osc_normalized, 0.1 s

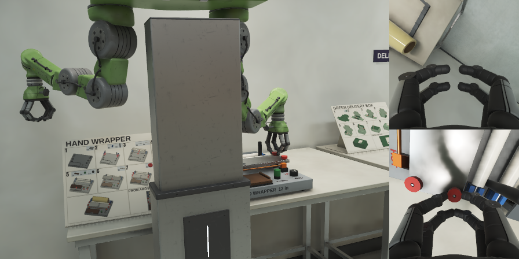R 307 -532 108, -1 1 -100, 96 29 -1, 19, tips 18 -17 146, 18 19 145, -18 5 141, -18 -5 141. L 497 491 312, 0 0 -100, -57 82 0, 14, tips 18 15 131, 18 -15 131, -18 -15 130, -18 15 131. Base. Camera -980 281 462, 94 -30 -15, -31 -95 -4

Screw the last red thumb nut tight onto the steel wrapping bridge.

[-0.008, 0.002, 0.000, 0.000, 0.000, -0.196, 0.94, 0.000, 0.000, 0.000, 0.000, 0.000, 0.000, 0.000, 0.000, 0.000, 0.000, 0.000, 0.000, 0.000, 0.000, 0.000, 0.000, 0.000, 0.000, 0.78, 0.000, 0.000, 0.000, 0.000, 0.000, 0.000, 0.000, 0.000, 0.000, 0.000, 0.000, 0.000, 0.000, 0.000, 0.000]
